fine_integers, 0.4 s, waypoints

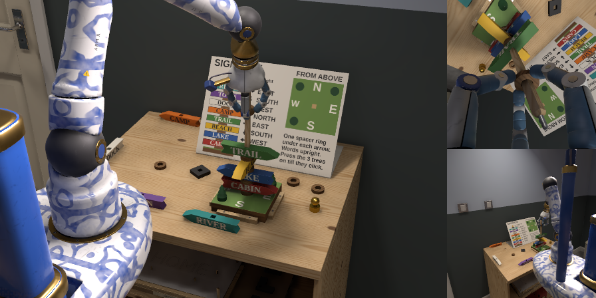R 466 -204 1041, 29 7 -96, 92 25 30, 28, tips 0 -18 143, 22 8 145, -22 8 145. Base. Camera -708 -616 1666, 80 32 -51, 37 -93 -2
46633,-20404,104087,17888,23278,3482,2756,0,-1760,14343,2230,847,14534,-2249,803,14529,0,0,0

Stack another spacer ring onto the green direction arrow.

46606,-20447,97579,17250,22435,4919,1287,0,-1757,14337,1273,717,14238,-1282,732,14243,-5,8,3
